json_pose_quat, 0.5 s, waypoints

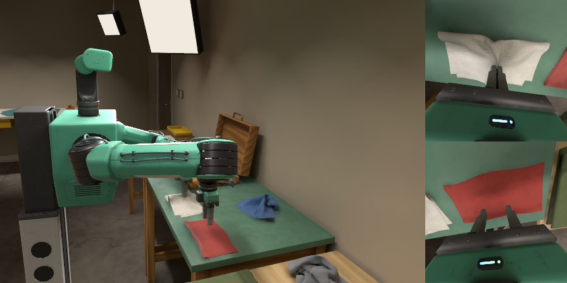R 470 -154 77, 0 0 -100, 3 -100 0, 44. L 443 149 54, 0 0 -100, 6 -100 0, 2. Base. Camera 150 -1209 648, 29 93 -24, 96 -29 3
{"right": {"position": [0.470, -0.154, 0.077], "rotation": [0.002, 1.000, 0.016, 0.000], "gripper": 0.044}, "left": {"position": [0.443, 0.149, 0.054], "rotation": [0.001, 1.000, 0.030, 0.000], "gripper": 0.002}, "base": [0.000, 0.000, 0.000]}

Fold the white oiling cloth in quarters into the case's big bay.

{"right": {"position": [0.470, -0.153, 0.077]}, "left": {"position": [0.443, 0.150, 0.056], "rotation": [0.001, 1.000, 0.030, -0.001]}}
